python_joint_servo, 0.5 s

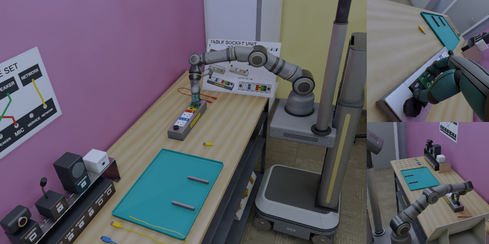R joints -13 50 -4 51 41 82 -97, 551 205 69, -1 0 -100, -18 98 0, 30, tips 17 20 104, 20 62 105, 5 62 105. Torso joints 444. Base. Camera -51 1486 900, 40 -73 -56, -90 -42 -10
arm.servo_j([-0.230, 0.881, -0.078, 0.890, 0.715, 1.423, -1.694])
arm.gripper.move(0.030)
arm.move_thumb(0.017, 0.020, 0.104)
arm.move_index(0.020, 0.062, 0.105)
arm.move_middle(0.005, 0.062, 0.105)
torso.move(0.444)
base.move(0.000, 0.000, 0.000)

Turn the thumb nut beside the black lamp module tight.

arm.servo_j([-0.180, 0.976, -0.075, 0.727, 0.709, 1.500, -1.689])
arm.gripper.move(0.032)
arm.move_thumb(0.012, 0.017, 0.104)
arm.move_index(0.020, 0.061, 0.105)
arm.move_middle(0.005, 0.061, 0.105)
